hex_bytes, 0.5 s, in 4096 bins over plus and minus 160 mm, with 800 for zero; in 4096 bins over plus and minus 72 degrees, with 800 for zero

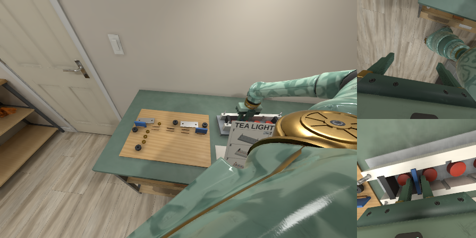R 374 536 461, 0 100 0, 100 0 -3, 23. L -416 268 -9, 0 100 0, 99 0 -13, 110. Base. Head -37 49. Camera 1464, 0 75 66, 100 0 0

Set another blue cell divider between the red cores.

75151A4308057F955DCAC800800800800800800000800800800800800
